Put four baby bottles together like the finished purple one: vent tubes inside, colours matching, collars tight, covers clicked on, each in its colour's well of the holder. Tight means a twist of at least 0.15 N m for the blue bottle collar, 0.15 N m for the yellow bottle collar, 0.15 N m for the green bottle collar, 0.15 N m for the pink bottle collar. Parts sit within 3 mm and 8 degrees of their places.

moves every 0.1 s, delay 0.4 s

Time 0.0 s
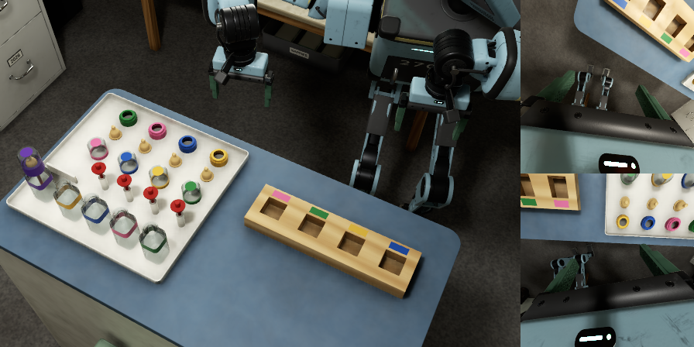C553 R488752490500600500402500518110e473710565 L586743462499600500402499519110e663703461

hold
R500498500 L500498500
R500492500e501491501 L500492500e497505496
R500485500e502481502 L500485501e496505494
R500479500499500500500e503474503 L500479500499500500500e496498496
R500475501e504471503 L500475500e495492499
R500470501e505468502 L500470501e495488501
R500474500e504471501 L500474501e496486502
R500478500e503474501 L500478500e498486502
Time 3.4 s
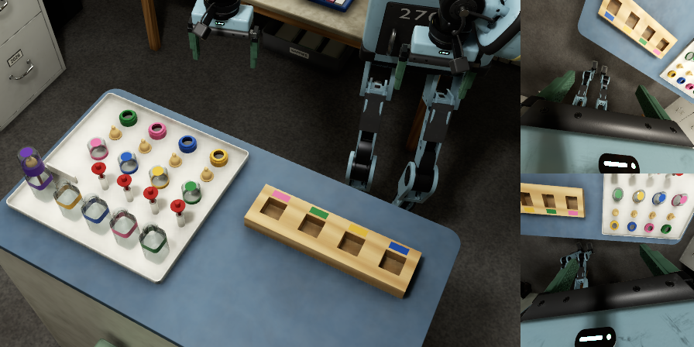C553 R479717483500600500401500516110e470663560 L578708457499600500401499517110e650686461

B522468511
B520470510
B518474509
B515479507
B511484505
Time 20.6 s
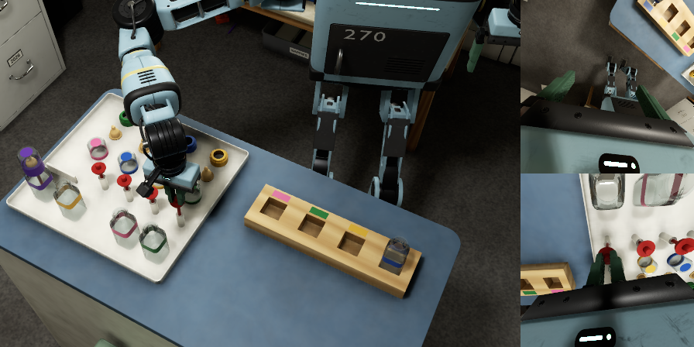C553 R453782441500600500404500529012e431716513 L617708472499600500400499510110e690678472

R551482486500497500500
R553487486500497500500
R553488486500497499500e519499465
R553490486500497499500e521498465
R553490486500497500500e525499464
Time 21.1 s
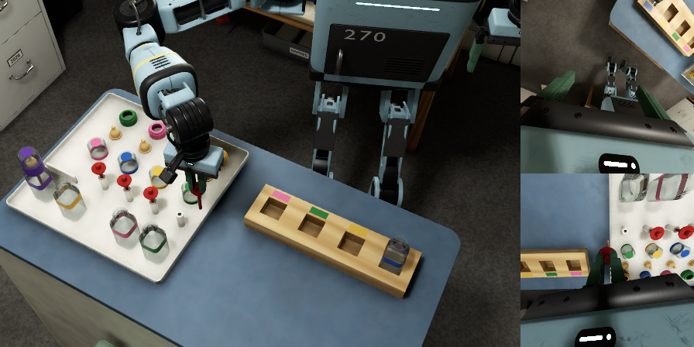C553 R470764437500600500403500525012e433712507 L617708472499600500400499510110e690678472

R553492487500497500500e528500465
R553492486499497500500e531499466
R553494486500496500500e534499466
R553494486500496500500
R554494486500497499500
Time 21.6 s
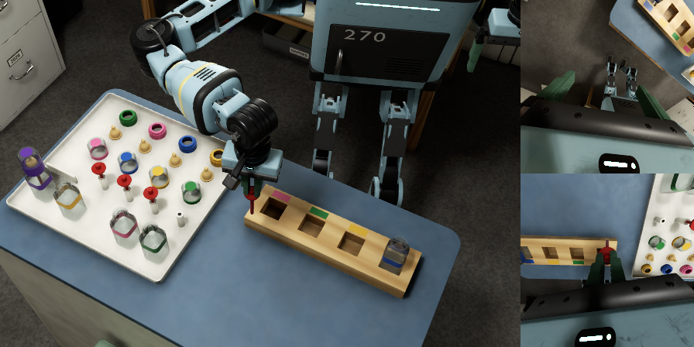C553 R496758431500600501402500520012e445712488 L617708472499600500400499510110e690678472

R554495486499497499500
R553496486499497500500
R553497486500497500500e546494477
R554498487500497500500
R553499487499497500500
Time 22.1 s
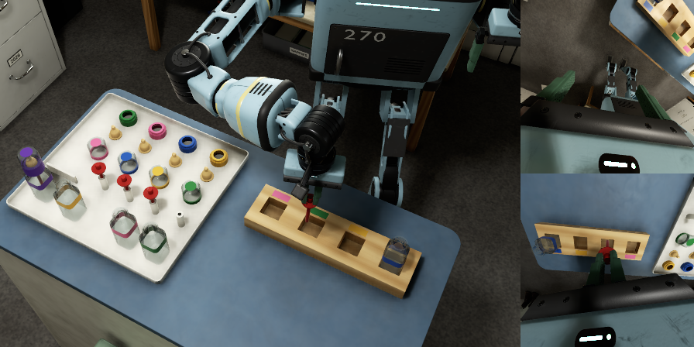C553 R528754424500600501401500513012e465712470 L617708472499600500400499510110e690678472

R553500486499497499500
R552502487500496499500
R542503490500496500500
R529503493499497500500
R514502496
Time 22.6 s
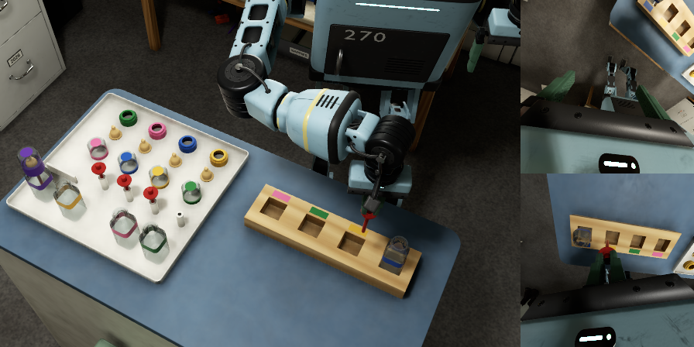C553 R558753417500600500400500508012e491710459 L617708472499600500400499510110e690678472

hold
hold
hold
R500513500
R501527500e499511501
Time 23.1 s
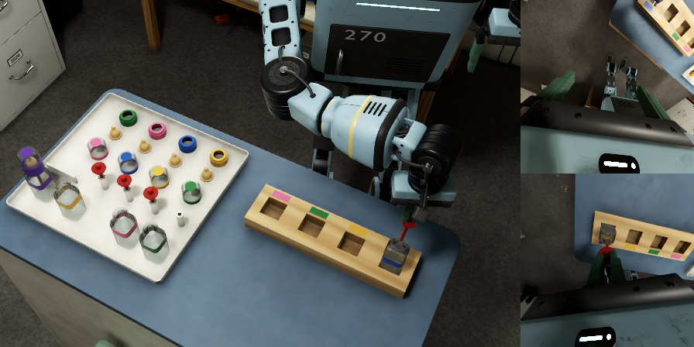C553 R575754414500600500400500503012e512709458 L617708472499600500400499510110e690678472

R500538500e500516502
R500539500e500519503
R500533501e501517503
R500523501
R500515500
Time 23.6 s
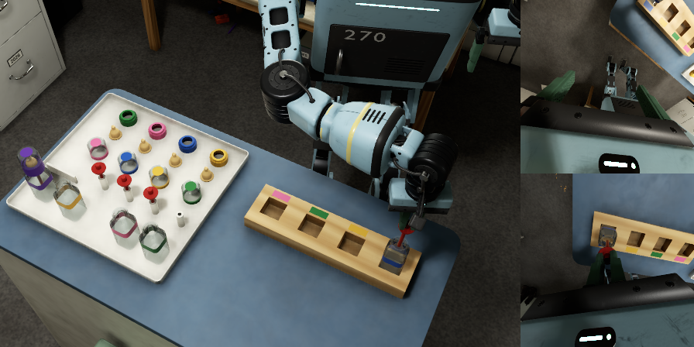C553 R575762414500600500400500503012e512711458 L617708472499600500400499510110e690678472

R500513500
R500507500
hold
hold
R500500500500500500516
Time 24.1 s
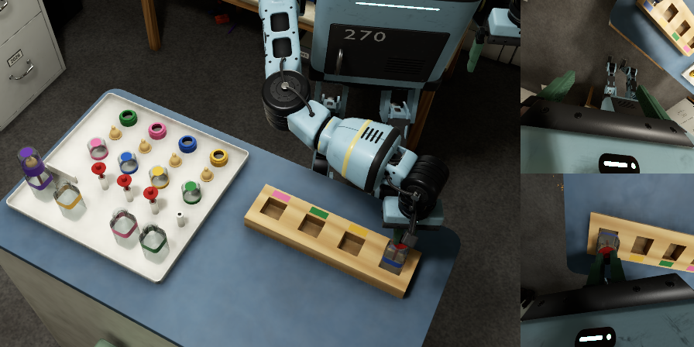C553 R575777414500600500400500503012e512719459 L617708472499600500400499510110e690678472

hold
hold
hold
R496494503500499500514
R488483507500498500500
R476481513500498500500
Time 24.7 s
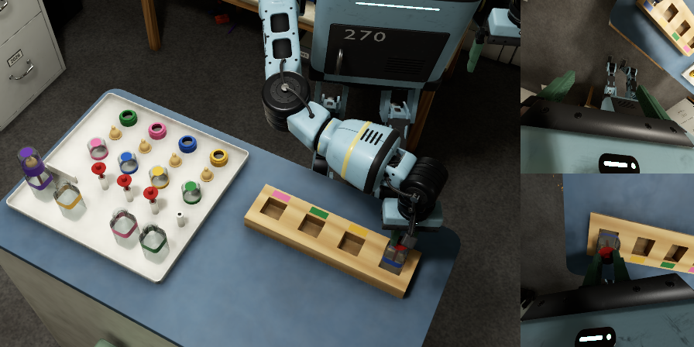C553 R575777414500600500400500503027e512720459 L617708472499600500400499510110e690678472

R464488521500497500500
R456496527500496500500e446500509
R453500529501495500500e445500513
R453502529501495500500
R453503529501496500500
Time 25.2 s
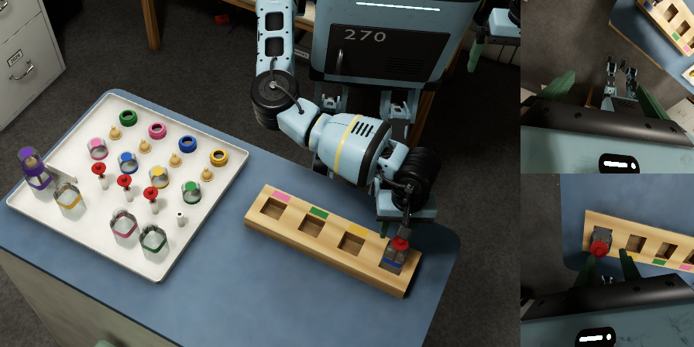C553 R569772417500600500400500501042e504718459 L617708472499600500400499510110e690678472

R453503528501496500500
R453505528501496501500
R453506529500495501500e457498531
R454507529501495500500e458497534
R454508529501496500500e460497538
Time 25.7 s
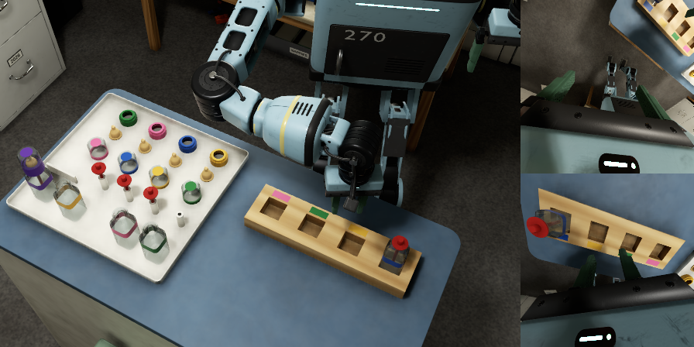C553 R544771432501600499400501493042e475720466 L617708472499600500400499510110e690678472

R454509528501496500500
R454508527500495500500
R453510529501495501500
R454510528500496501500
R454512528500496500500
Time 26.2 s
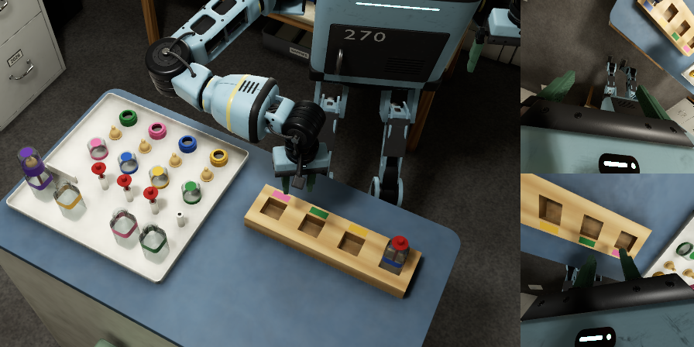C553 R518775447500600500401500484042e450719484 L617708472499600500400499510110e690678472

R454514528501496500500
R455515528501496500500
R457518527500496500500
R458522527500495501500
R464525522500495501500
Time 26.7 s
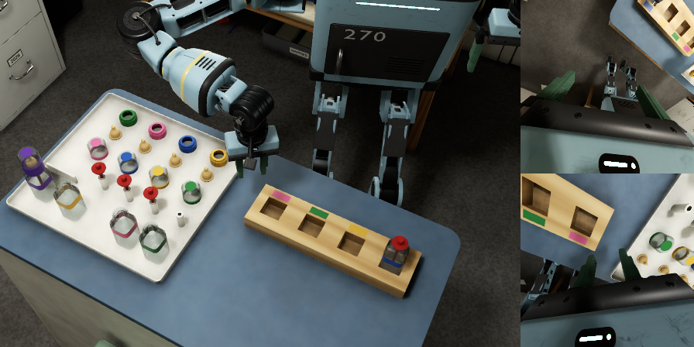C553 R492780461500600500403500476042e432716509 L617708472499600500400499510110e690678472

R476525514500496500500
R487520508500497500500
R495509503
hold
hold
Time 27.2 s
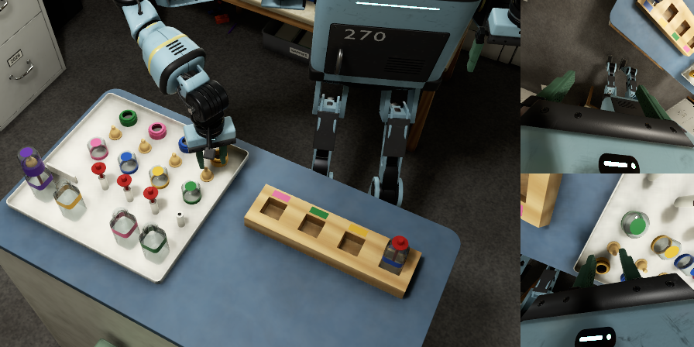C553 R469791474500600500405500468042e426711533 L617708472499600500400499510110e690678472

hold
R502514501
R503527502
R502526502
R501517500
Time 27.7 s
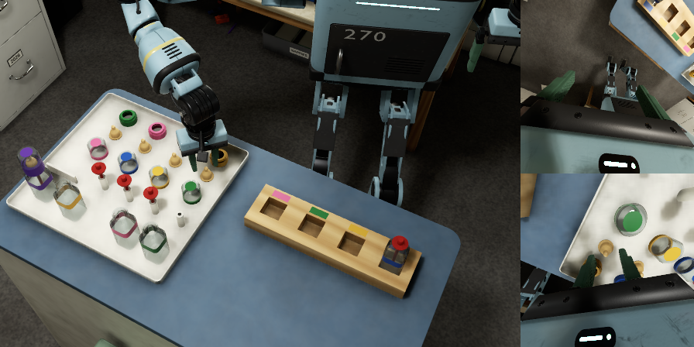C553 R465796476500600500406500465042e426711535 L617708472499600500400499510110e690678472

R501509500
hold
hold
R499500500500500500480
hold
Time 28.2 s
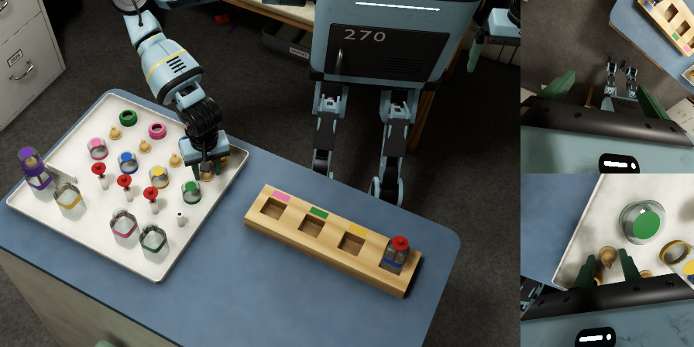C553 R466807477500600500406500465042e426715532 L617708472499600500400499510110e690678472

hold
hold
R501497500
R501483500500499500500
R504469498500498500500
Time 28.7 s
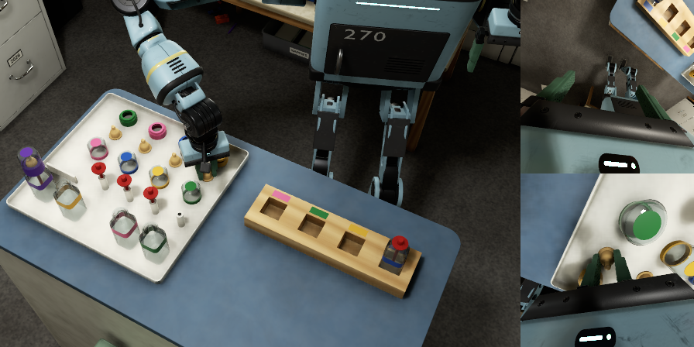C553 R466807477500600500406500465024e426715531 L617708472499600500400499510110e690678472

R515464490500495500497
R527466482501491500496e502499478
R536471476501490500509
R539476474500490500490
R541481475500490500500
R542483474500490500500
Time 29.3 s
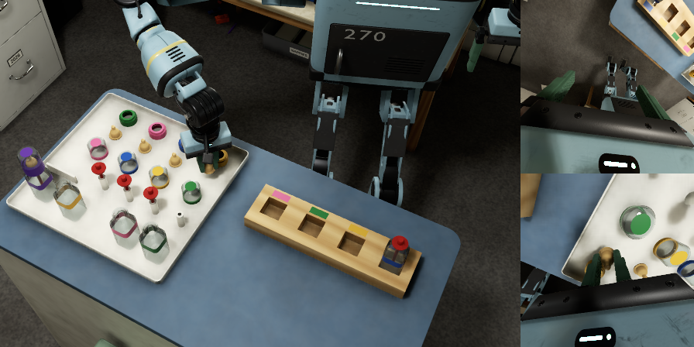C553 R469796475500600499408500462023e426712532 L617708472499600500400499510110e690678472

R537486477500492500500
R521493487500496500504
hold
hold
hold
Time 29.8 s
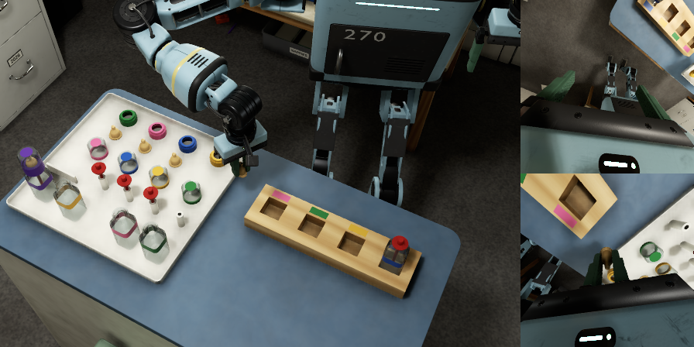C553 R491783463500600500417500444018e432716511 L617708472499600500400499510110e690678472

hold
hold
hold
hold
hold
